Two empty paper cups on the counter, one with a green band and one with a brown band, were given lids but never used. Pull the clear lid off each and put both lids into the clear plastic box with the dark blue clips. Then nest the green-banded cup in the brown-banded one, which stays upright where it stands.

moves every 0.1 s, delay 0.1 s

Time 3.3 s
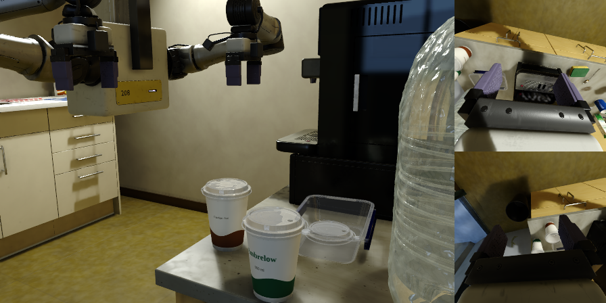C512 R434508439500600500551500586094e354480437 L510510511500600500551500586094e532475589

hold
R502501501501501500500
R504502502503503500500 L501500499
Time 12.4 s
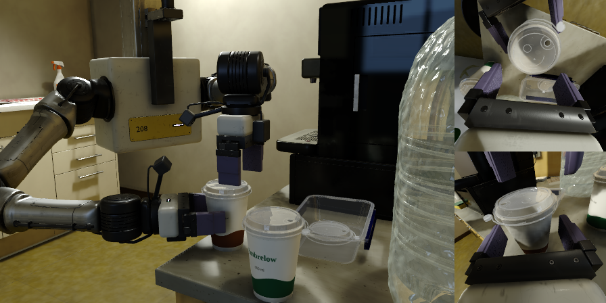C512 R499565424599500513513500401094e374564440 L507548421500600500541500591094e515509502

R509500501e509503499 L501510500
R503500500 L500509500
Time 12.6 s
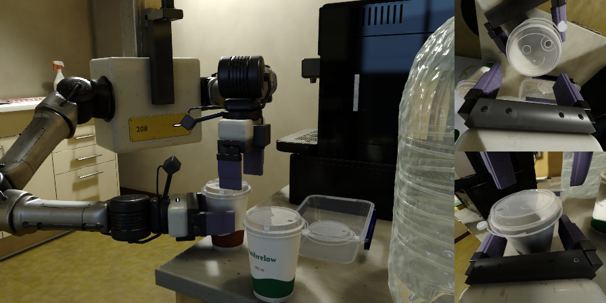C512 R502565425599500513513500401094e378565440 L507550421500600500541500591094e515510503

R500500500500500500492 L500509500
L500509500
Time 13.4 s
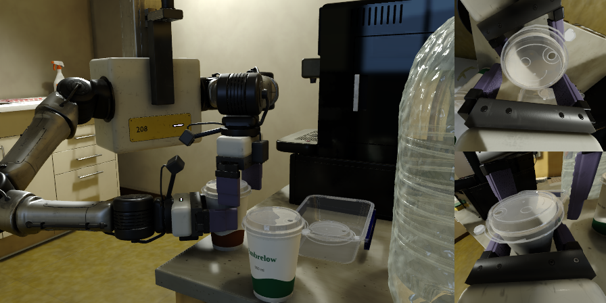C512 R503565425599500513513500401071e379565440 L506557422500600500541500591094e517514503

R500500500500500500492 L490500505
L492500504
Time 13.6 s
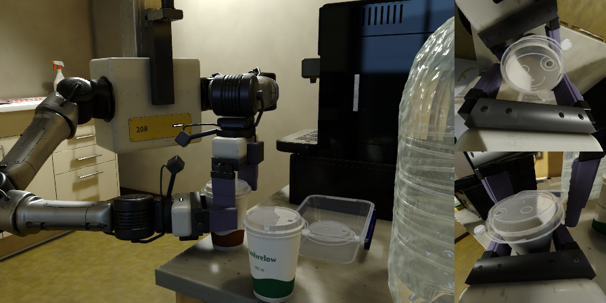C512 R503565425599500513513500401069e379565440 L504557423500600500541500591094e518514503

L494500503
L497500501
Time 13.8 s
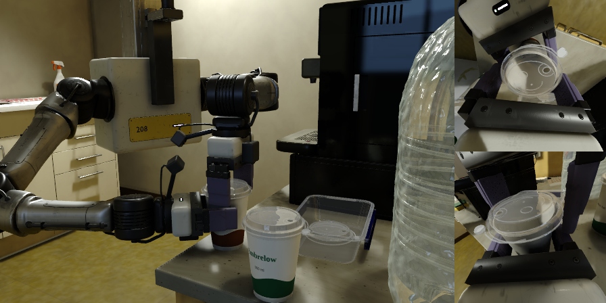C512 R503565425599500513513500401067e378565440 L502558424500600500541500591094e519514504

R500501500500500500492
L500500500500500500492
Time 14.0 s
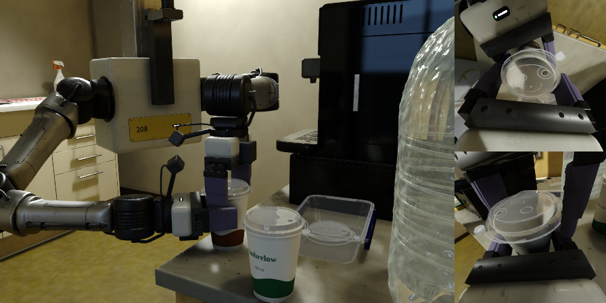C512 R503565425599500513513500401066e378565440 L501558424500600500541500591094e520514504

R500501500500500500492
hold
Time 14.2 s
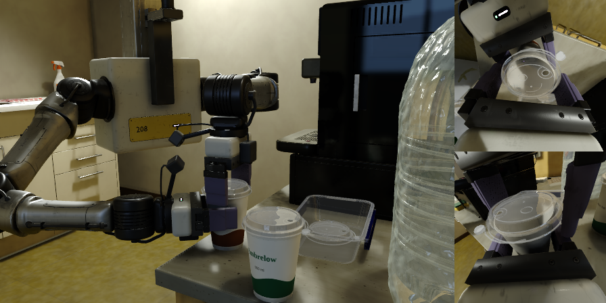C512 R503565425599500513513500401065e379565440 L501557424500600500541500591094e520514504

hold
hold
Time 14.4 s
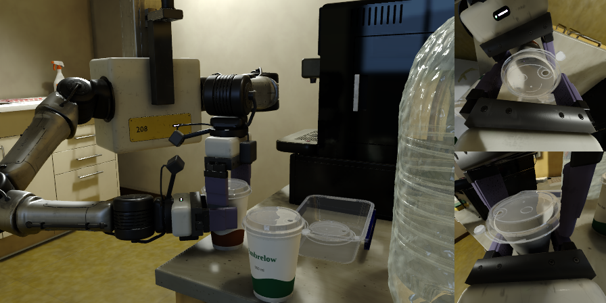C512 R503565425599500513513500401064e379565440 L501558424500600500541500591091e520514504

L500498500500500500492
L500497500
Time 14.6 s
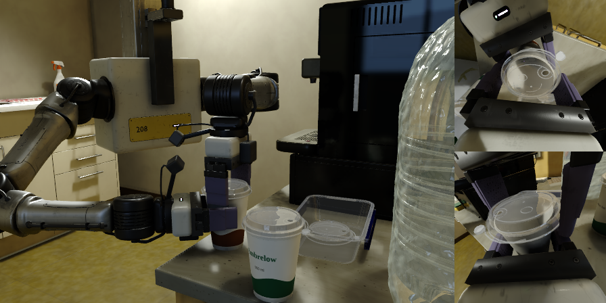C512 R503565425599500513513500401064e379565440 L501558424500600500541500591091e520514504

L500495500
L500493500
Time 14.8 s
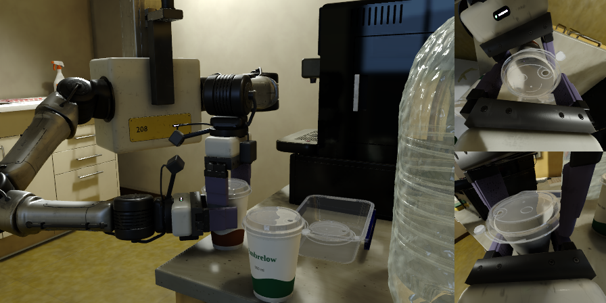C512 R503565425599500513513500401064e379565440 L501557424500600500541500591091e520514504

L500491500
L500491500
